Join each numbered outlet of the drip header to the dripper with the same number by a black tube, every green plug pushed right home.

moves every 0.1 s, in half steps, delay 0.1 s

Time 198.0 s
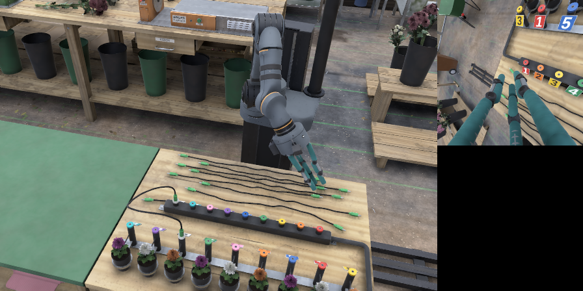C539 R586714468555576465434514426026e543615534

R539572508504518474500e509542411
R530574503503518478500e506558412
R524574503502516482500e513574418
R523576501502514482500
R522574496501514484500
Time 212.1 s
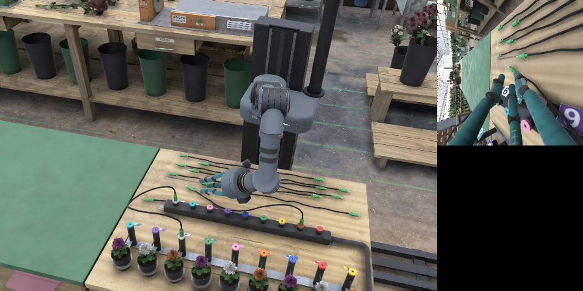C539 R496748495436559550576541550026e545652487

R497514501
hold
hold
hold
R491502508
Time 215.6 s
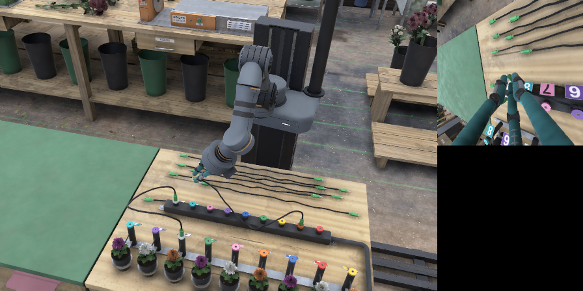C539 R490733495460586532589528537015e532628510

R528436456476512476500
R531440453476512476500
R535444448476512476500
R538450445476512476500
R539456441474512477500
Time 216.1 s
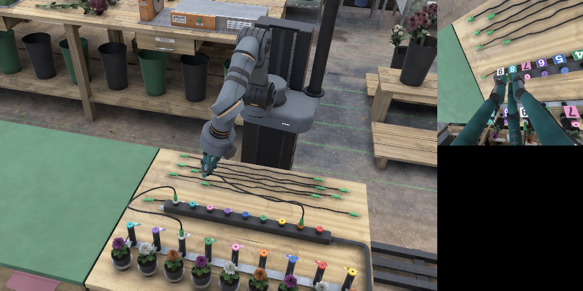C539 R498716482483597514597514521015e531621523

R543462436474514477500
R547470431474514477500
R550478426471512478500
R554486420470512480500
R557494417472512481500
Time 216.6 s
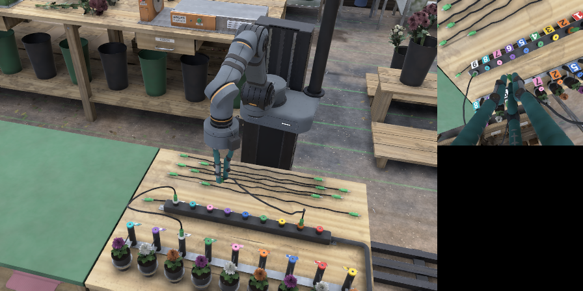C539 R510706465503600491600497508015e530620525

R558504415474512483500
R558512413473510485500
R558516415475510486500
R557518417475510486500
R557520417477510487500
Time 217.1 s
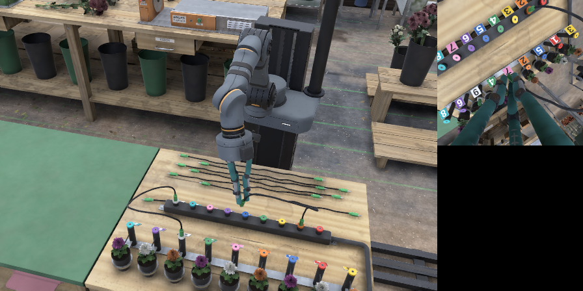C539 R527707440517592465598482500015e533622518

R556522421477510487500
R549530429480510490500
R540542445483508493500
R525548466489506495500
R511550485494506498500
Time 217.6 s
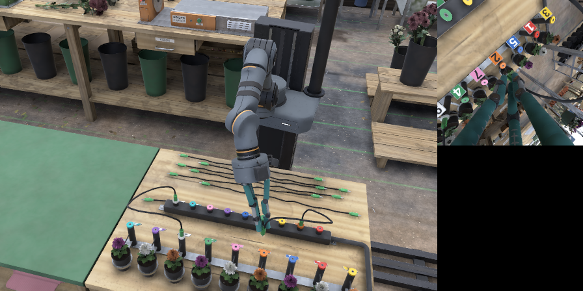C539 R540715422522583449596472496015e536627510

R503542497
R503532503
R501516503
R499506502
hold
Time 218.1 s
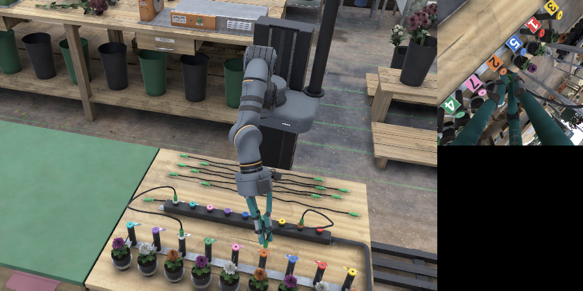C539 R540723421521582447596472494015e535629508

hold
hold
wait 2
R501506498498500499500
R499512497
R499514497499500497500
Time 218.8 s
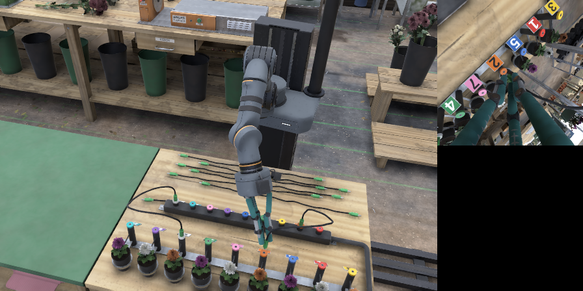C539 R540723421521582447596472494015e535629508

R500512500
R500510500
R502512501
R502516501502500501500
R501520503504500501500
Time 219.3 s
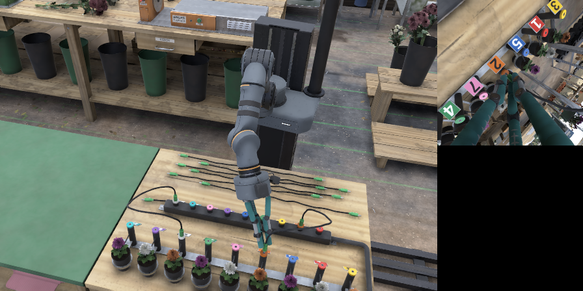C539 R540727420522582446595471494015e534631506

R501526504506500502500
R501536504508500502500
R500540506510500501500
R502548507512500502500
R502550507
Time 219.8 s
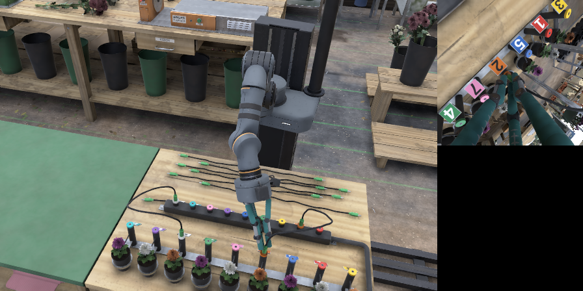C539 R540729420521582447596471494015e534632504

R502546507
hold
R503544505
R503530505508498502500
R503516503504498501500
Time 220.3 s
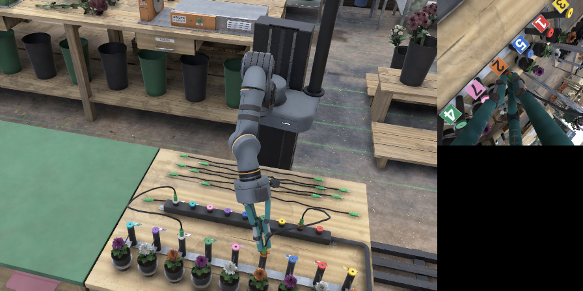C539 R540730420521582447596471493015e534633504

R502502501500500500500
R503492499496500499500
R501490498
R501488498
hold
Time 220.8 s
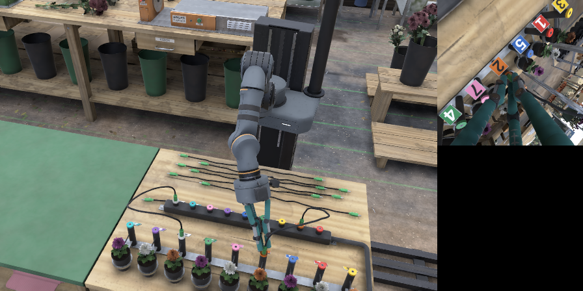C539 R540730421521582446596471494015e533632505

hold
R503492499498500499511
R503494499
R502496501
R499500504
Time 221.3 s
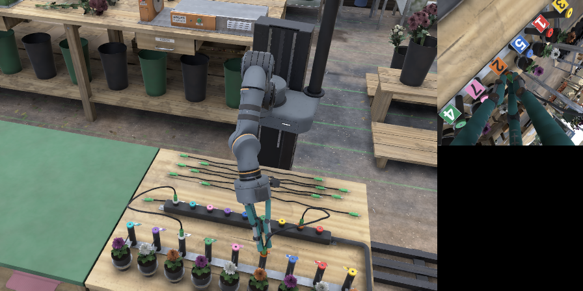C539 R540729420521582446596471494020e534632505

R493490508
R492476519
R488456532
R483440541
R478428552502498501500
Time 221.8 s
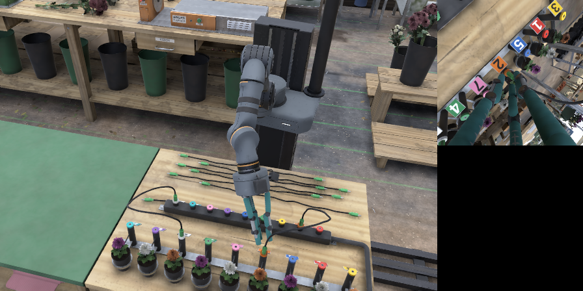C539 R539724424521581445596471494026e533628510

R473422561505498504500
R468428570510494509500
R460444574516490515500
R455464572521486521500
R454480567524484524500
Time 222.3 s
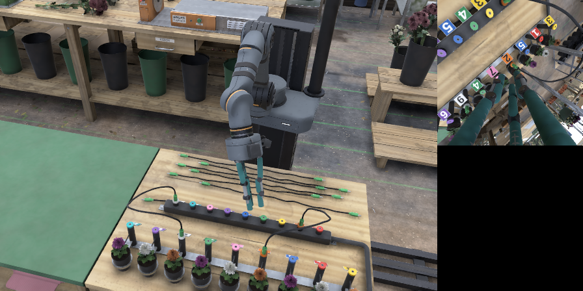C539 R531705440518585451597478497026e534617528

R455490564525484527500
R456496562525486529500
R456498560525484529500
R457496558525484529500
R457496558525484529500e518500502
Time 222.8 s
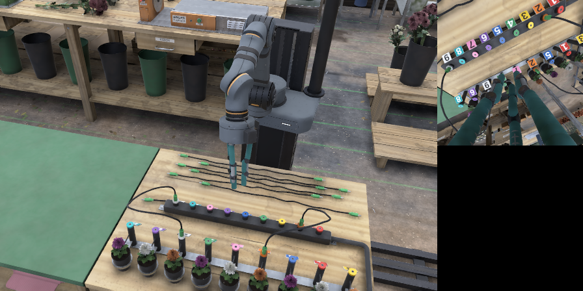C539 R520701457502596471600501509026e536616533

R459500558525484529500
R461504559525484527500
R459506558525484527500
R458512560525484529500
R460516561525482529500
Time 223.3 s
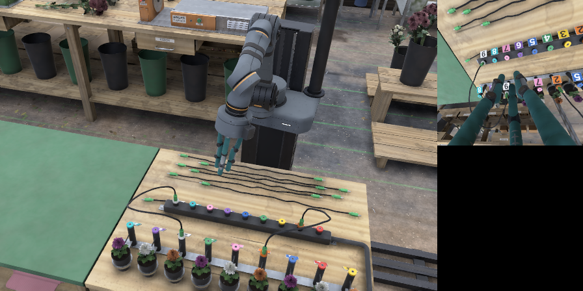C539 R509702473481598490594521526026e540615535

R461522559525482529500
R459526558525484529500
R459534558525484529500
R461540559525484529500
R460550561523484526500
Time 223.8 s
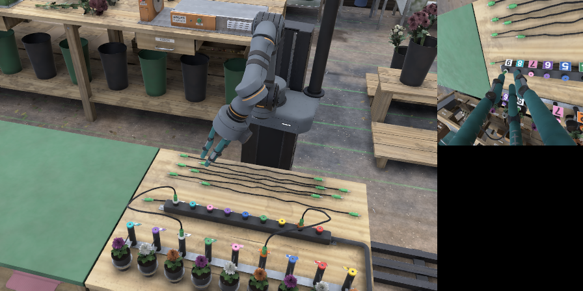C539 R497709491455589507580537548026e544615535

R460558561523484526500
R461568559523484526500
R464572554521484525500
R477556539514488517500
R489532522508494509500
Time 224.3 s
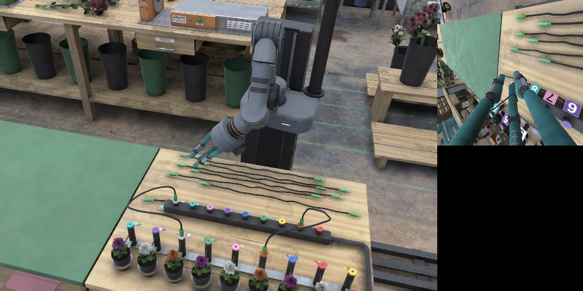C539 R487724505435575515564542565026e542618524

R493520515505496506500
R494518513505496504500
R493518508503496503500
R491518508503498503500e483518480
R492518512505498506500e479522485
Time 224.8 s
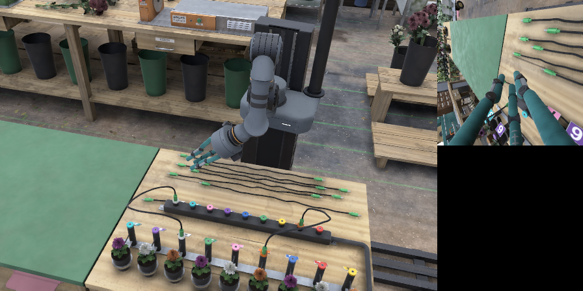C539 R485731509430570516558542570026e540623516

R491518516505496506500e488524486
R493518515503496503500e494520486
R493530517506496506500e496534472
R485552529510494509500
R480564538509492511500
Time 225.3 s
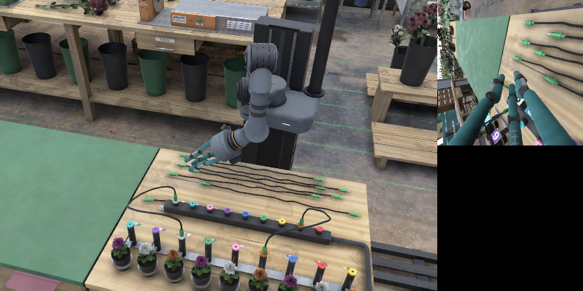C539 R483737513426565517553542573026e537630510

R486558531508494509500
R493544523505496506500e508558494
R495530515503496503500e506538514
R496518513
R499508504
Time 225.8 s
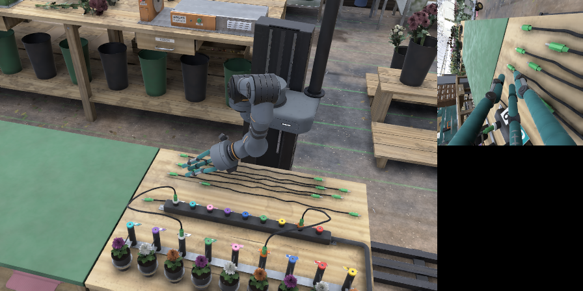C539 R479750521420557517546542579026e539649502

hold
hold
hold
R486504504
R472508510e469506520
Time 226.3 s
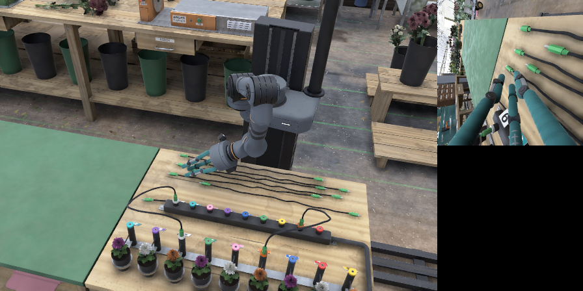C539 R479751522420558516546541579026e539650502

R459512517
R456514520500498500500e456514526
R465518512
R475520507500498500500
R482520503
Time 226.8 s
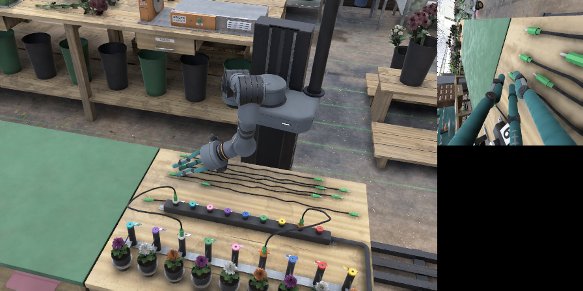C539 R469754525420558516545541579026e529653507

R486518504
R493512502
R495508503501500498474
hold
hold
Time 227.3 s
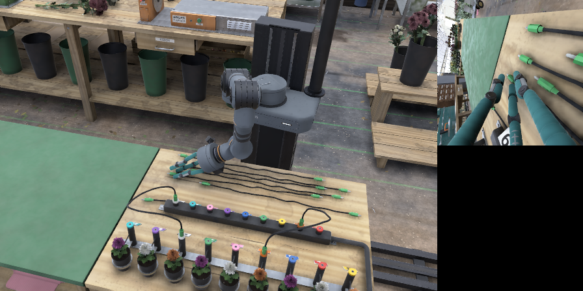C539 R467757526420557516545541579026e526656506

hold
hold
hold
hold
hold
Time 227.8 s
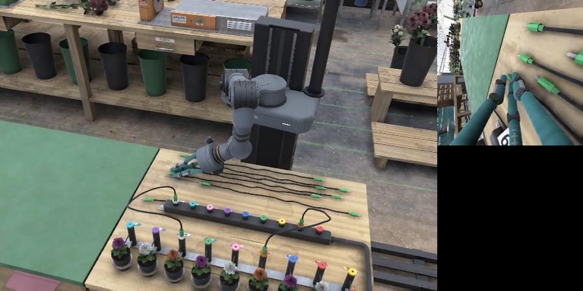C539 R466758525420558515545541579016e525656507

hold
hold
hold
hold
R497490495500500494500
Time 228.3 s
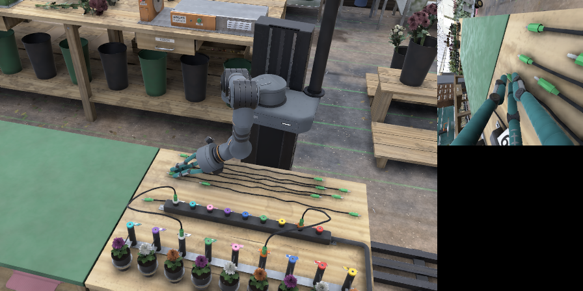C539 R466758526420558516545541579015e525657507

R496476486498500487500
R496458478494502479500e463412560
R498448472494502473500e457396579
R500448473493504469500
R502456473490504465500
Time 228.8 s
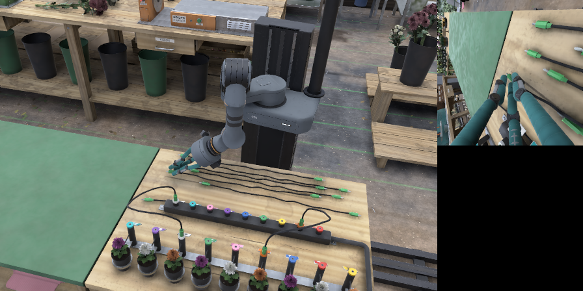C539 R466750521430570514551536578015e518640518

R505464476490506465500
R508470480490508465500
R510474482490508465500
R510476480487508467500
R510476480487510467500
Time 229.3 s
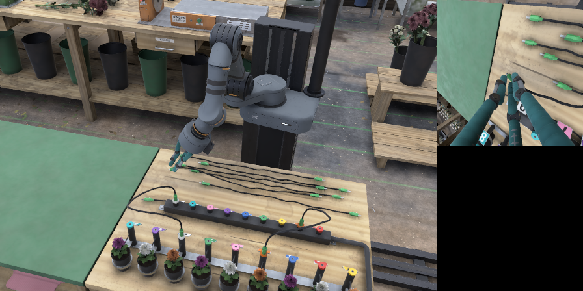C539 R467740515457590510566524571015e510623535

R510478480487510467500
R513480479485510466500
R513482479485512466500
R515482478485514466500
R518484476485516466500
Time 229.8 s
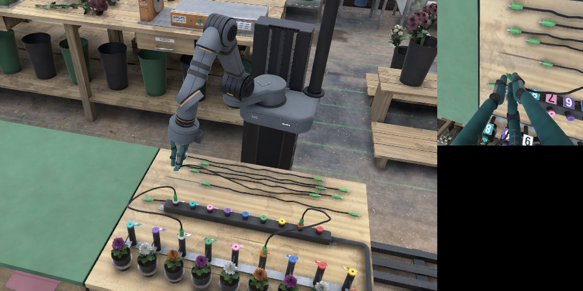C539 R470734509485599500578512561015e505620544

R519486472485518468500
R519488472482518469500
R519488472482520471500
R520490470484522472500
R520492469486524472500
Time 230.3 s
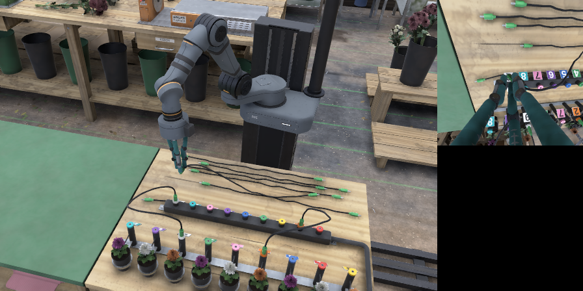C539 R474729501511598485588497547015e498622548

R521494465484526476500
R521494465484528478500
R521494465485528481500
R520498464486530483500
R518502462486532485500
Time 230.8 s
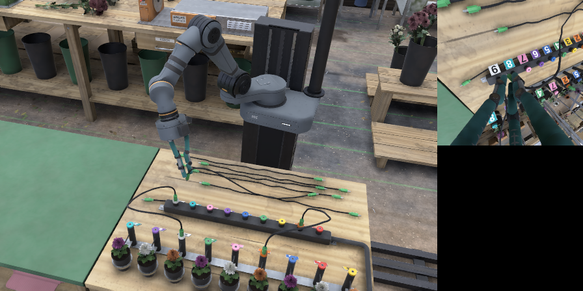C539 R479727492526591467595482526015e493624549

R521504460485532487500
R521510460487532488500
R516524463490528491500
R509536469494522494500
R506536481497514497500
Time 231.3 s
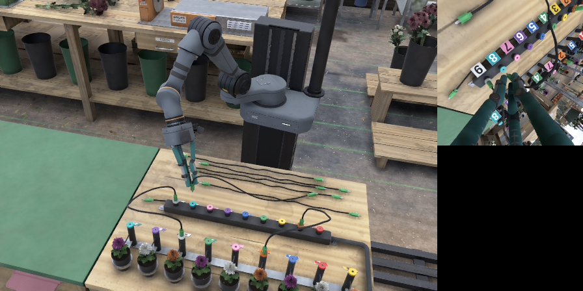C539 R484730481524583449596473501015e493624547

R503526490500508500500
R501512496500504500500
hold
hold
R500500500
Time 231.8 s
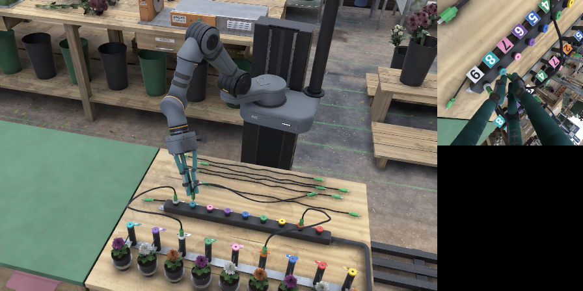C539 R484736479521582447596471493015e492627544

hold
hold
R498506499
R496514499
R496516499
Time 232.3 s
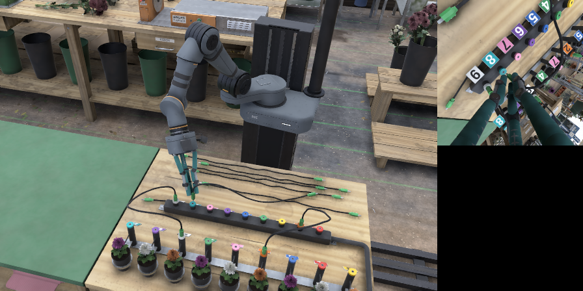C539 R484736479521582447596471494015e492627543

R498512499
R500510500
R500510500
R502514501502500501500
R501518503504500499500
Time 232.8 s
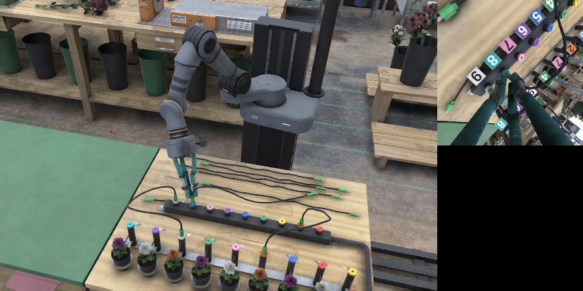C539 R484740478521582446596471494015e490629542

R501524503506500500500
R501532503
R503538503508500502500
R503542503512500502500
R504544501
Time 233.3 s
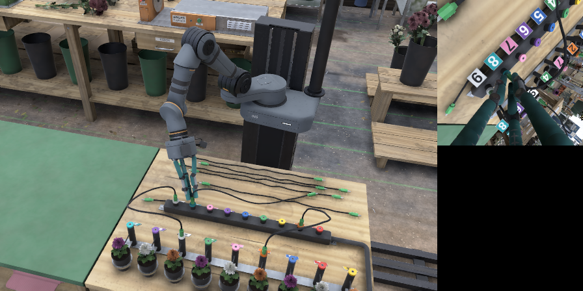C539 R484741479521581446595471493015e489631541

R502538501510498501500
hold
R502536501
R502526501508498502500
R500516500504498501500
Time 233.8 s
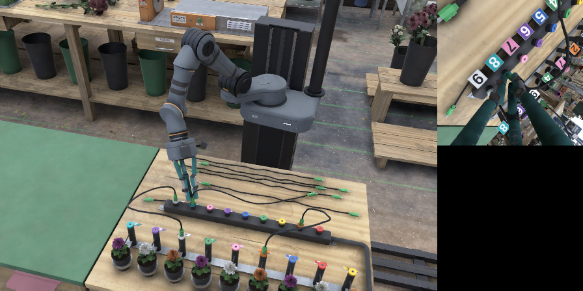C539 R484742479521582447595471493015e488631540

R501506498500500500500
R499498497498500499500
R499496497
hold
hold
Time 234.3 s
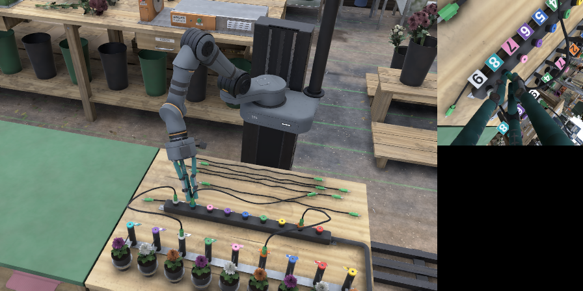C539 R484742479522582447595471493015e488631541

R501498498498500499511
R501500498500500500500
hold
R499500502
R497490510
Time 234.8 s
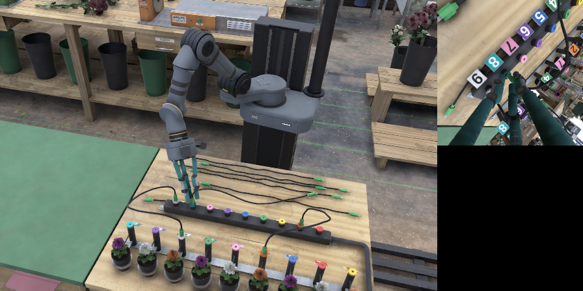C539 R484742478521582447595471494026e489631540

R497476518502502501500
R504460528507506498500
R515452534513510493500
R530454532518514489500
R542464526523518486500
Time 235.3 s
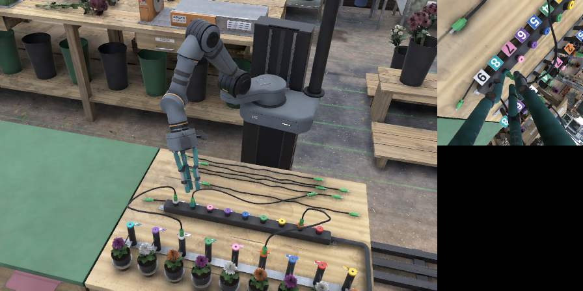C539 R485734484521584450594469488026e494625547

R548476519528522486500
R552484514529522486500
R553488510527522487500
R556490509527522487500
R556492509528522486500
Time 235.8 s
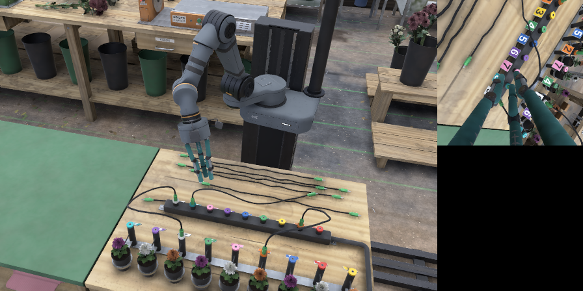C539 R497727489523591465586464463026e506618547

R555494506528522486500
R555494506528522486500
R555494506527522487500
R555496506527522487500
R555498505528522486500
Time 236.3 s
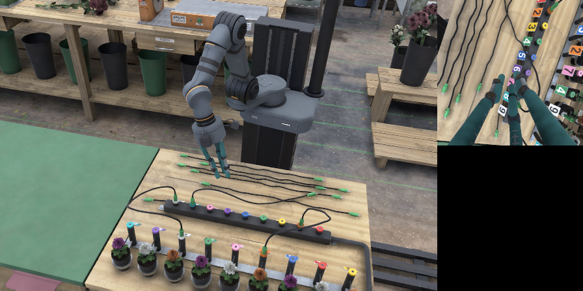C539 R512725491530594483571466438026e514617542

R557500505528522486500
R558502503525522487500
R558504503525520487500
R558504503526520485500
R558506501526522485500
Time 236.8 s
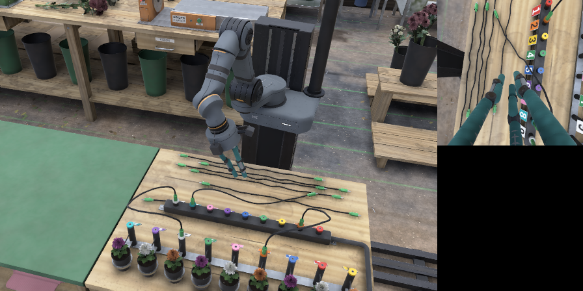C539 R528725492540592499552477418026e518619533

R558508501525522487500
R559508499525522487500
R561510500525522487500
R561514500527522487500
R561516498528522486500
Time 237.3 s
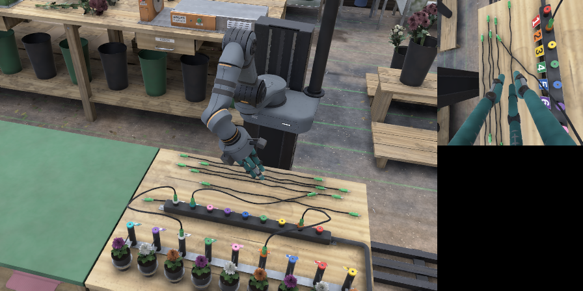C539 R544728492552585511532493405026e521623523

R559518498525522487500
R561520498525522487500
R564522497525522487500
R564524495525522487500
R563528494523522486500
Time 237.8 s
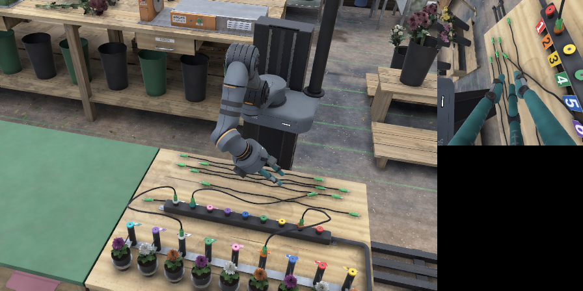C539 R561733492565573519512515402026e523631511

R561532498523522486500
R559540506523520488500
R555548511520518489500
R543548516515514492500
R527542515509510497500
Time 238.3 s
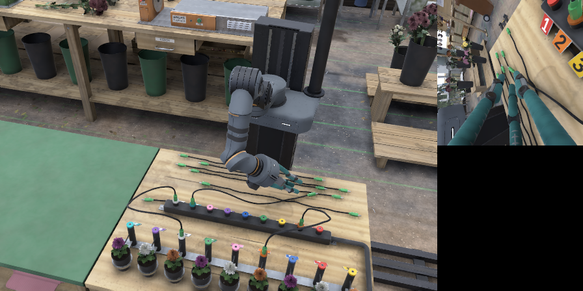C539 R577743493577560521497536407026e525643498

R515530513505506497500
R509522511503504499500
R505512506
R501504503
hold
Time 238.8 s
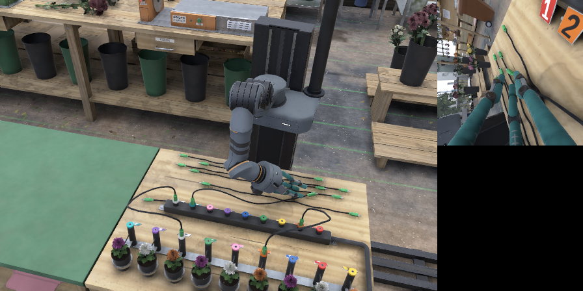C539 R582751496580557520493541409026e525651493

hold
R513500504
R527502508
R543504511
R548506513
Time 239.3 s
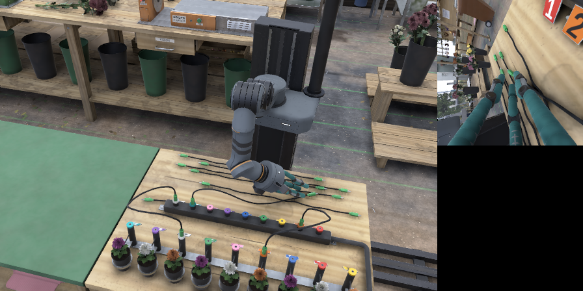C539 R585751497580557520493541409026e528650492

R543510511500498500500
R532514510
R521518507
R511516504
R504508499
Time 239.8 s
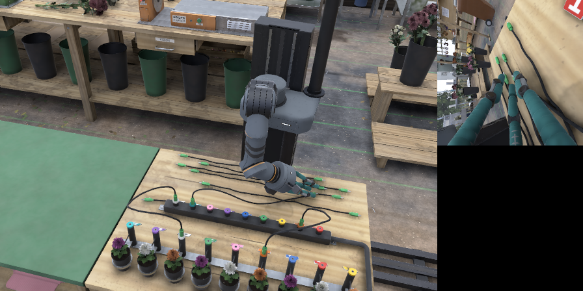C539 R595754499579557521494541409026e536653489

R501502496
R502500492
R504500487
R505500485
R505500485
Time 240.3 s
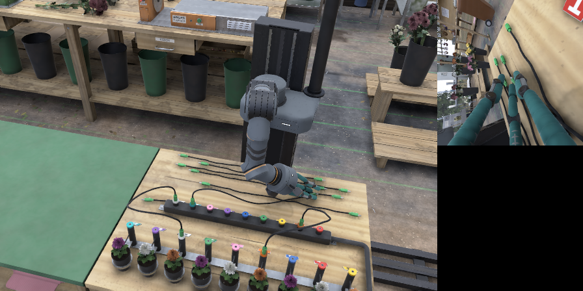C539 R596755498579557520494541409026e537654488

R503502482
R503502484
R503500490
hold
R499500504
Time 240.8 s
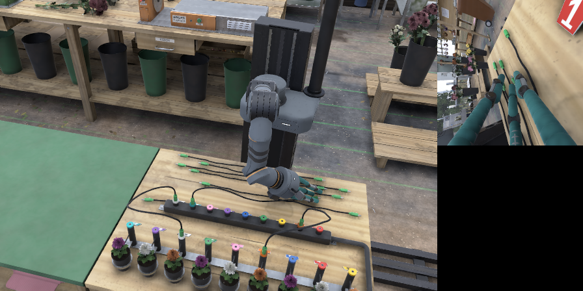C539 R597755494579557521494541409026e538654487

R495502509
R495500509
hold
R500500500
hold
